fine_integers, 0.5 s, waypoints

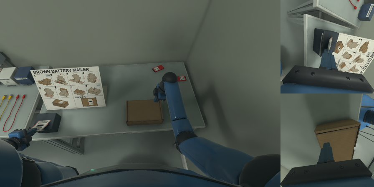R 543 -103 124, -1 22 -97, -100 -6 0, 0. L 336 603 137, 69 5 -72, 72 5 69, 0. Base. Head 0 57. Camera 101 1 896, 54 0 -84, 0 -100 0
54271,-10257,12373,-21622,20449,2422,0,33590,60350,13650,17195,18437,7495,34,0,0,0,16,10006

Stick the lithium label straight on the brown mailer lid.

54212,-10318,12423,-21616,20444,2422,0,36089,52660,18399,17248,18451,7418,0,-19,-1,2,29,10002
